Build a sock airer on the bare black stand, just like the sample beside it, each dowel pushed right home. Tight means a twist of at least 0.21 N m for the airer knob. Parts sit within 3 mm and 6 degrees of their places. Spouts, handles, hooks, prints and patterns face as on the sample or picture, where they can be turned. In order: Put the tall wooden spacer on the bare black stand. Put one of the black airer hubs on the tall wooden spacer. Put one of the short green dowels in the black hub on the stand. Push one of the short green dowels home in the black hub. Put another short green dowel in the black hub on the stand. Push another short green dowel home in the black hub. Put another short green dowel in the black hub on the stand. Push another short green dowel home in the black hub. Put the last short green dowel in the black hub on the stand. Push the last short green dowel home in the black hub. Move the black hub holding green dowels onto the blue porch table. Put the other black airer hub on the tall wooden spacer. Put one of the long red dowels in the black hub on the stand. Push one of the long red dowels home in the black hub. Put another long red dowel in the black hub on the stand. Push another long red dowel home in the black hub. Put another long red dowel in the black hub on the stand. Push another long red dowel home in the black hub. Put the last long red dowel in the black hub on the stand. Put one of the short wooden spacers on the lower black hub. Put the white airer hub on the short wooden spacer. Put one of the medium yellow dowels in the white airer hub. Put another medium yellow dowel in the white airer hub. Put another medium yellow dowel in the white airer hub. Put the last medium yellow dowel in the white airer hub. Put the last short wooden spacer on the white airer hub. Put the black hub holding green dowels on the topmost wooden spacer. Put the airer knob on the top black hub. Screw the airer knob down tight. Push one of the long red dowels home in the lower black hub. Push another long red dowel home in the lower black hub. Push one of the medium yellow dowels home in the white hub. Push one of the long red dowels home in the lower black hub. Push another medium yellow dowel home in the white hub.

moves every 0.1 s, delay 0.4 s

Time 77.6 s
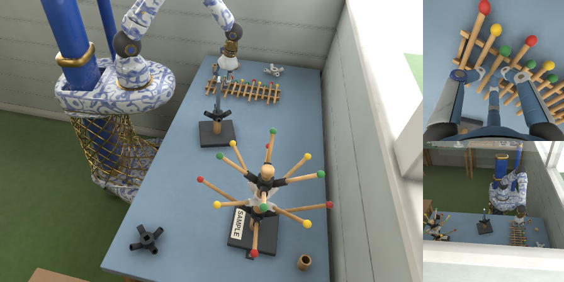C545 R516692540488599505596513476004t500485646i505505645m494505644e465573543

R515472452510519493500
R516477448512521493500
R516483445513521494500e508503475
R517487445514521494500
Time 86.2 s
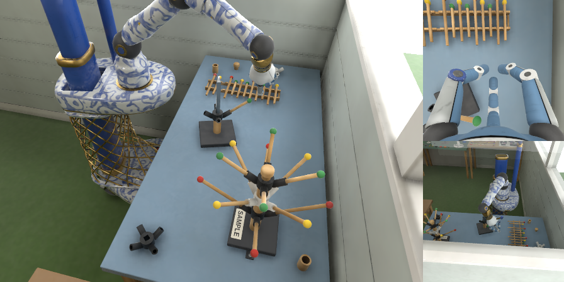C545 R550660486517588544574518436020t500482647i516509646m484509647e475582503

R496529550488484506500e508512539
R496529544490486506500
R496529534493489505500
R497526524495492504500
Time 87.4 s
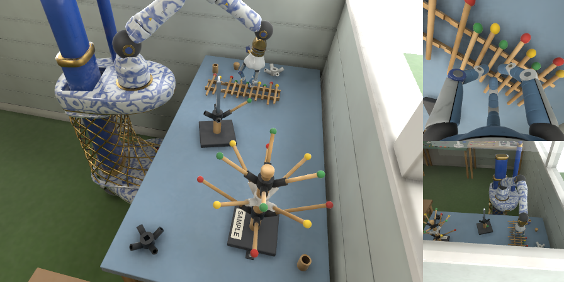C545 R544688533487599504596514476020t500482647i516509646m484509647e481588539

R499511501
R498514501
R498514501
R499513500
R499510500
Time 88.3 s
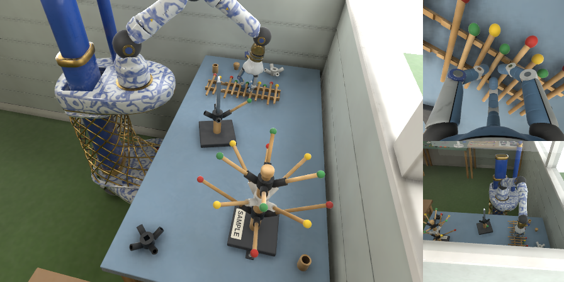C545 R543695534487599505596514476020t500482647i516509646m484509647e483590540

Rt500503500i499501501m502501501
Rt500505500i497499501m504499501
Rt500505500i496499500
Rt500500499i495498500m505498500
Rt500499499i495497500m501500499
R500500500i495497500
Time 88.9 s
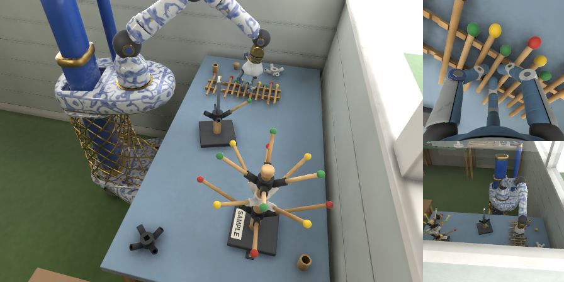C545 R543696534488599505596513476018t500483647i515508646m485508646e483591540

Ri495497499
Rt500505498i496497497m505497498
Rt500512495i489493492m514492493
Rt500518491i483489487m520488487
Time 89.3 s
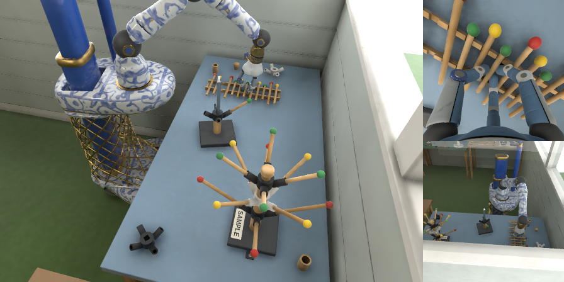C545 R543697534487599505596513476013t500483647i511507647m488507647e483591540

Rt500518490i484488487
Rt500518490i484488488m515489489
Rm517489488
Rt500517491i485488489
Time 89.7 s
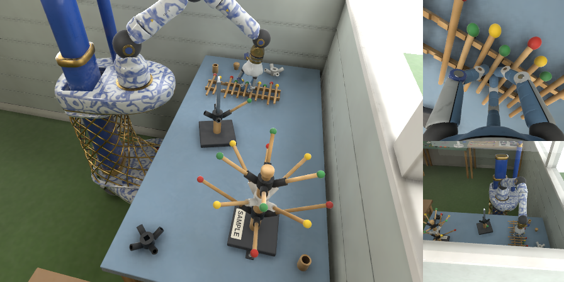C545 R543697534487599505596513476006t500483647i506505645m493505645e483591540

hold
R500499500
R500494500
R500488499i485487488
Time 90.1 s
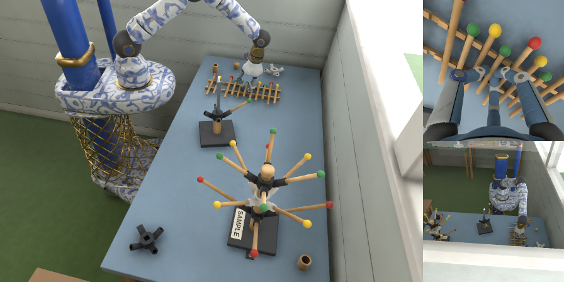C545 R543697534487599505596514476004t500485646i505505645m494505644e483591540

R498478498499499500500
R495469495499496500500
R488464489498490501500
R482462480497483503500
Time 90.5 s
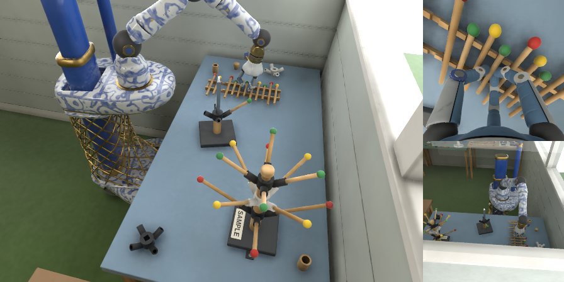C545 R543696534487599505596514476004t500484646i506505645m495505644e483590540

R474463471496477506500
R468466465496472507500
R464471461496468509500i486486489
R462477459496466511500e479481492
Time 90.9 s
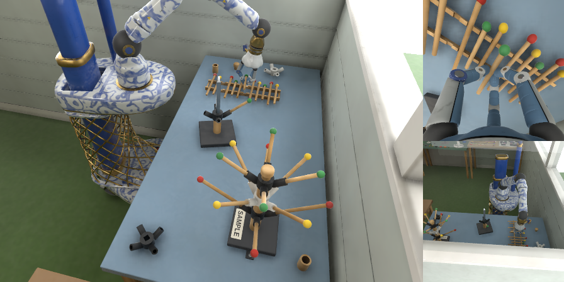C545 R541686532487599503597513480004t500484646i506504645m495505644e477583538

R461483458496466513500
R461487458497466514500
R461489457498466516500
R461490457499467518500
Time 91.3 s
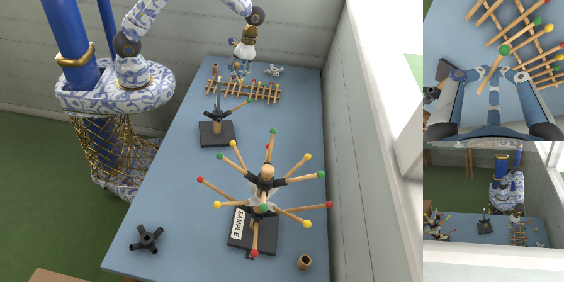C545 R527669516480598490595521521004t500484646i506504645m495505644e467573534

R461491458499468519500
R461491458500468519500
R461492458501469521500i486486489m515488488
R463494458502471522500
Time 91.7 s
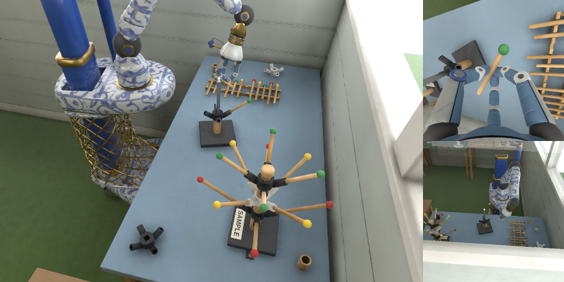C545 R510663498472592474568538562004t500484646i506504645m495505644e459566529

R467498461502474521500
R471501464502477520500
R479504470502482517500
R486505477502486513500i487487489m515487487
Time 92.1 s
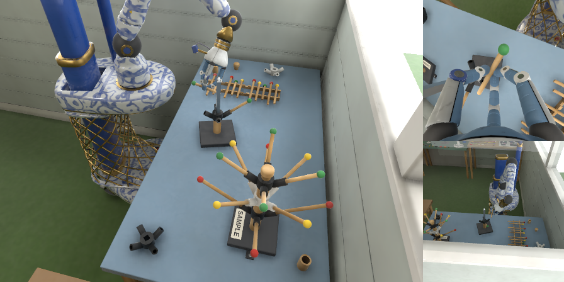C545 R493659479463583459520550584004t500484646i506504645m495505644e452562524

R493506484501491509500
R499506491500494505500
R501503496500497503500i488487490
hold
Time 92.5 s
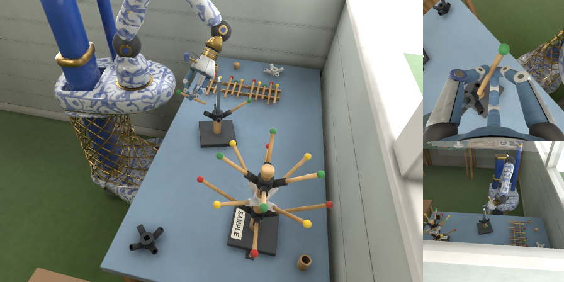C545 R481659464457574448478547586004t500484646i506504645m495505644e450561521

hold
R500500500
hold
hold
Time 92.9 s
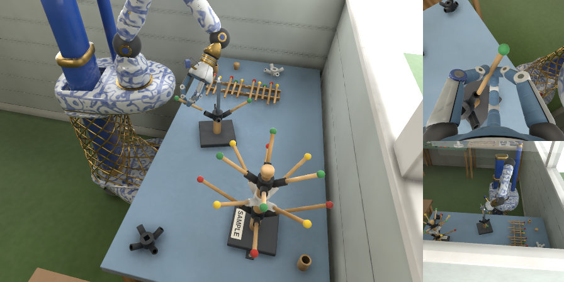C545 R480661459455571445465543583004t500484646i506504645m495504644e453563520

R502502500499502499500
R504505501497504499500t499518490i489487491m515486487
R505506501497504500500
R505506501498503500500
R505504500498502500500
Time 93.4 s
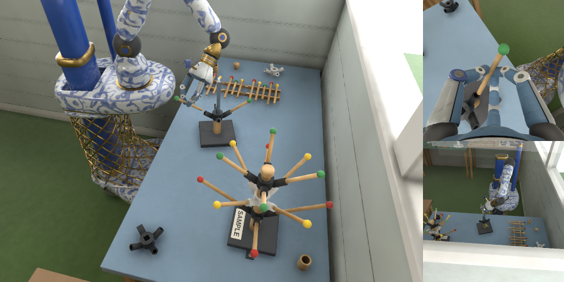C545 R480661459455570445465543583004t500484646i506504645m495504644e453563520

R505503501498500500500
R503503501496497499500
R501502501493494499500
R501502501489492499500
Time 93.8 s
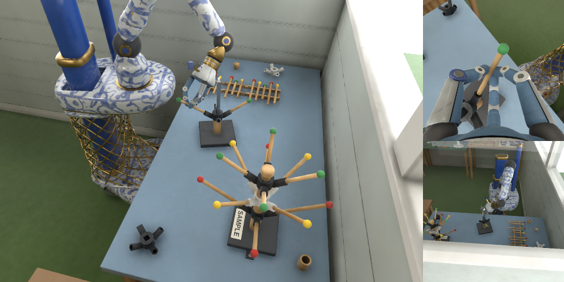C545 R482664459453569445470546583004t500483646i507503645m496504644e458565521

R501502501487491499500t499519490i489488492e504504519
R501502501487491499500
R501502502489492499500
R501501501492494500500
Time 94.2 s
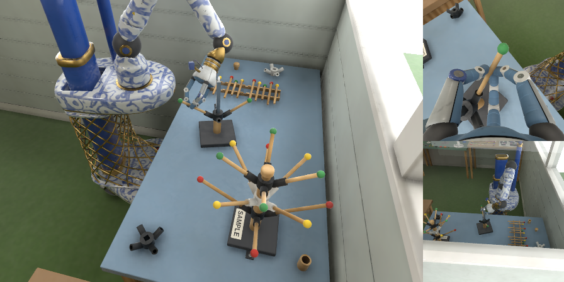C545 R483665459456564437466553577004t500483646i507503645m496503644e459566522

R501501501495496500500
R501501500
hold
hold
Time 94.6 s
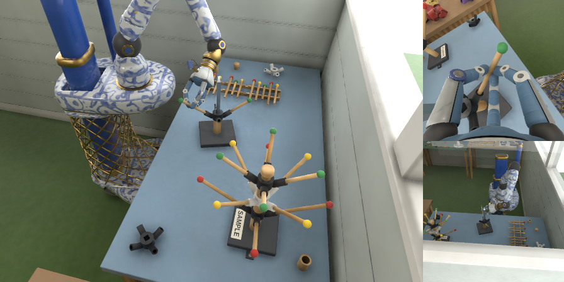C545 R483665459465552422459566563004t500483647i508502646m497503643e461567530

Rm512487488
hold
R501501500
R502501500
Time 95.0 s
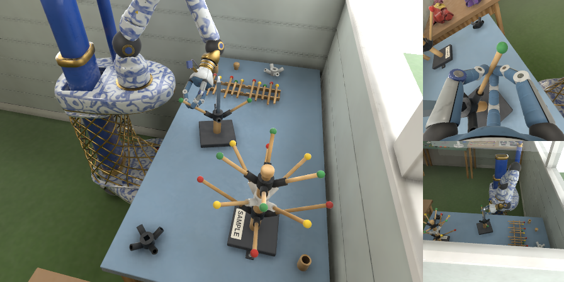C545 R483665459467550420457568559004t500483647i508502646m497503643e462568531

Rt500520489i489490492m512486488
R502501501
hold
Ri488490492m511486489
Rt500516492i491492494m509491492
R501500500501500501500t500505498i497497498m503496498
R501500500501499501500t500499500i501500500m499500500
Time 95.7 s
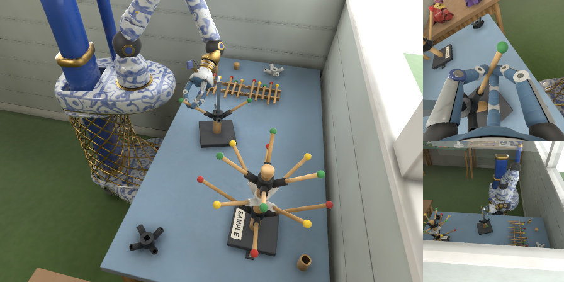C545 R483665459467549420457568559004t500483647i508502646m497503643e462568531

Rt500499500i501500500m499500500
R501499501500500500500t500499500i501501500m498501500
R502497504t500499499i501501499m498501500
R502495508500501500500t500498499i502501499m497501500
R499490509502501500500
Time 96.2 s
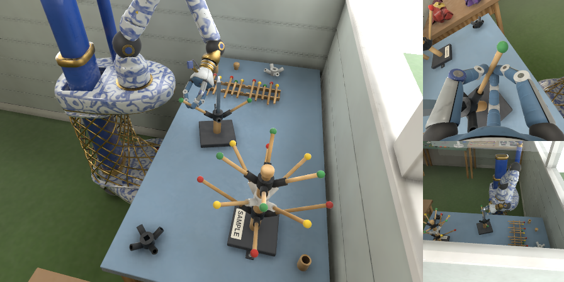C545 R483665459467550420456567560006t500481647i510503647m497504643e462568531

R494484507504502500500t500499500i503502500m496502501
R486479502507502501500t500502500i504504501m493503502
R480477498510503502500t500503500i504504501m493503503
R478479496510503502500t500503500m494502502
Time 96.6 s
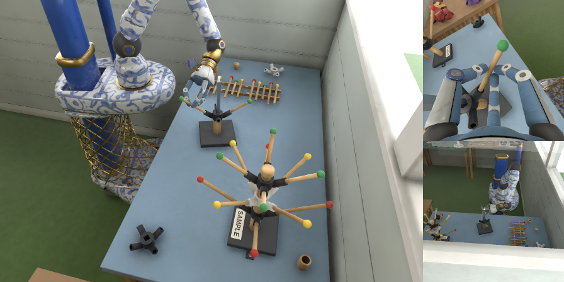C545 R484664461467550420457567560010t500479647i511504646m495505643e461568532

R482483496508503502500i501502500
R488488497505502501500m497501501
R493492498503502501500
R496496499
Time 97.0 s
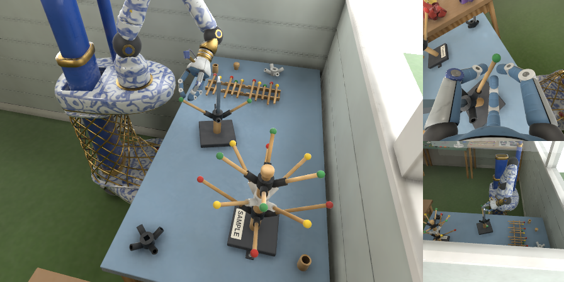C545 R479656462464557426458560568017t500480646i515507646m489507645e449561527

hold
R500500500500500500500
hold
hold
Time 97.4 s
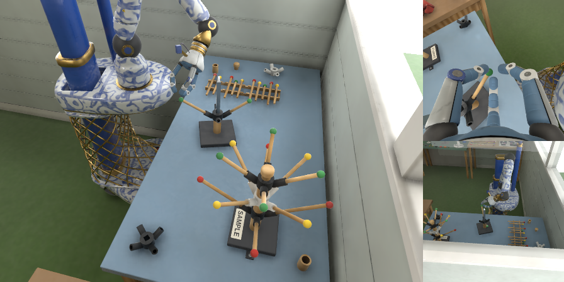C545 R473651461461563433459553574020t500482646i516509646m485509646e440557523

R497502500
R493506501
R488511500
R486515498500500501500
R491514497
R499511497
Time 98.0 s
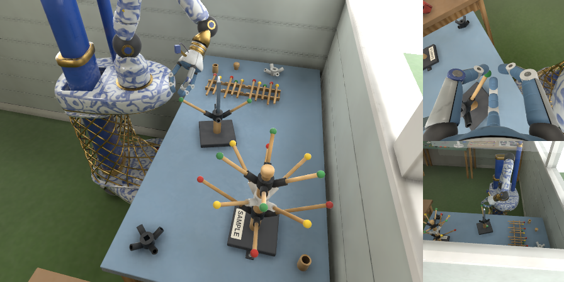C545 R472651461461563433459553574020t500482646i516509646m484509646e439557523

R502508498500499500500
R504507498500498499500
R506507498501497499500
R509509498501496499500
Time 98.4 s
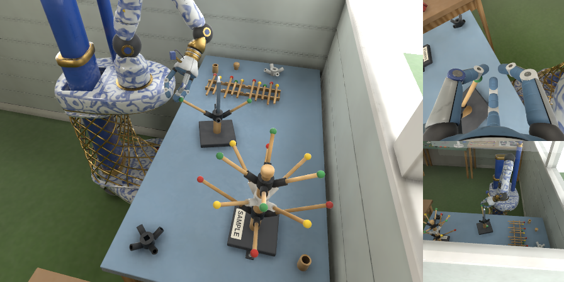C545 R467657460460563433459553574020t500482646i516509646m484509646e441558523

R514510500
R518511501
R517509502
R513507502
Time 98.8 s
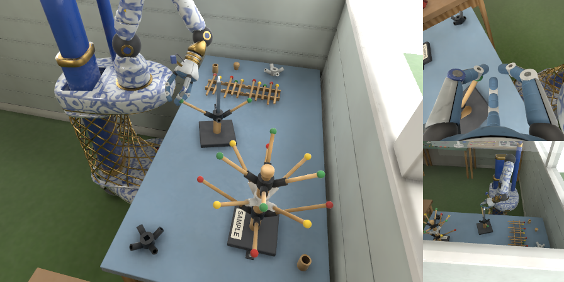C545 R468660459462563432457553573021t500482646i516509646m484509646e444559523

hold
hold
hold
R503500500
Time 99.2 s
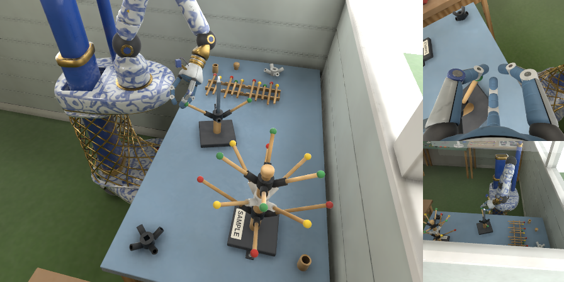C545 R473663460463563432457554573021t500482646i516509646m484509646e449561524

R500496501
R500487508
R502480515500500501500
R507480521500503497500
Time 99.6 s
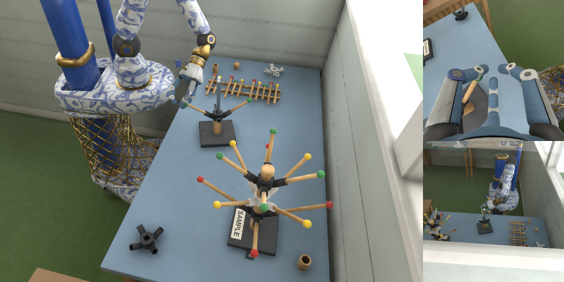C545 R473663460463563432458554573021t500481646i516509646m484509646e450561525

R514486525500506493500
R520494529500512487500
R524501531501517482500
R528506533501522478500
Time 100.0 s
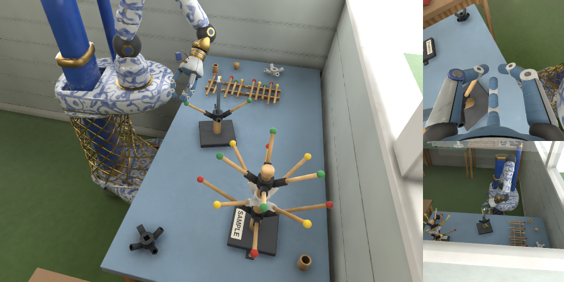C545 R473657464464564432457554573020t500482646i516509646m484509646e444559524

R530508535501526476500
R531508536502528476500
R532508536503529477500
R532509536503530478500
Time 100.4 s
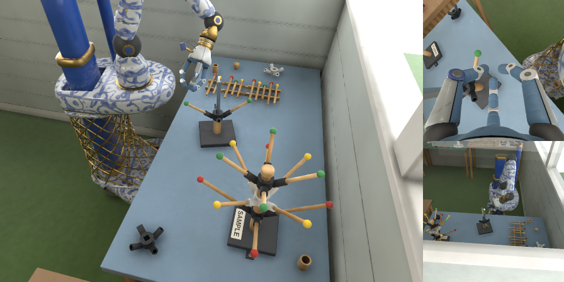C545 R482656477466572439485560579020t500482646i516509646m484509646e442558526

R532510536504531480500
R531510536504532481500
R532511536505533483500
R533513537506534484500e517511512
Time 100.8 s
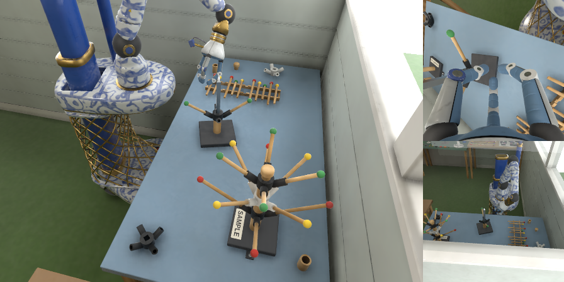C545 R494659491470583453532556577020t500482646i516509646m484509646e447560529

R532514537506534486500
R532518538506534487500
R532524536507534489500
R530529533507532491500
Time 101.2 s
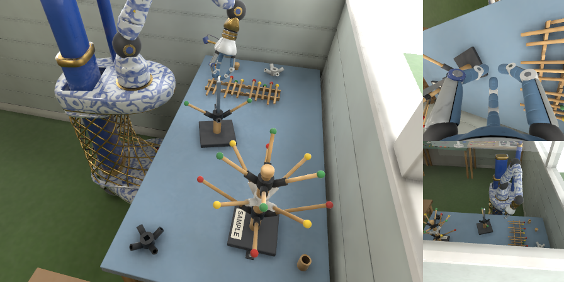C545 R509664510476593473580535549020t500482646i516509646m484509646e454564533

R525532528506528494500
R518532522505522495500
R512530515504515496500
R506524508503509498500
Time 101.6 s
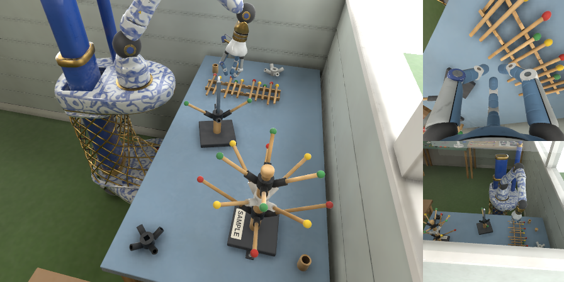C545 R523673527483598492598518505021t500482646i516509646m484509646e462570538

R502517503502504499500
R500508501
R500502500
hold
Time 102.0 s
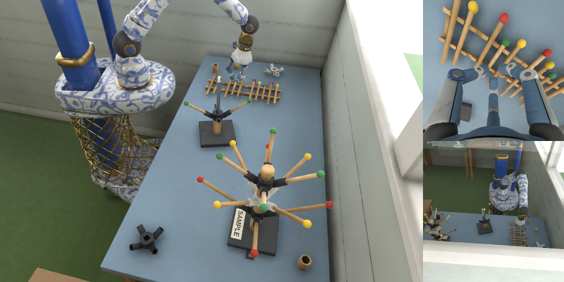C545 R530686536487599502597513478021t500482646i516509646m484509646e471577541

hold
hold
R499505500500501500500
R498511500
R498514501501500500500
